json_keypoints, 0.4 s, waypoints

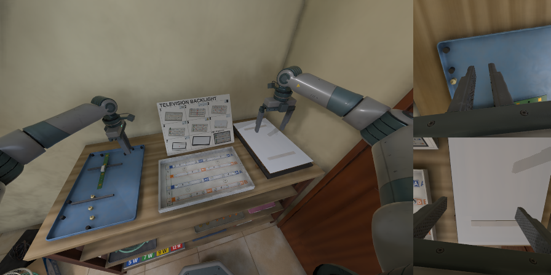R 660 -414 174, 0 0 -100, 0 -100 0, 128. L 703 332 77, -1 -1 -100, -99 -11 1, 25. Base. Camera 140 -12 610, 75 -10 -66, -14 -99 0
{"right": {"points": [660.4, -414.5, 293.7, 660.2, -340.4, 173.7, 660.2, -488.4, 173.6]}, "left": {"points": [704.2, 332.9, 197.1, 680.9, 329.3, 77.4, 725.3, 334.4, 76.9]}, "base": [0.0, 0.0, 0.000]}

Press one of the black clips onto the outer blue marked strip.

{"right": {"points": [660.5, -414.7, 293.6, 660.3, -340.5, 173.7, 660.2, -488.5, 173.5]}, "left": {"points": [738.8, 383.6, 175.5, 716.4, 380.8, 55.6, 760.9, 386.0, 55.5]}, "base": [0.0, 0.1, -0.001]}
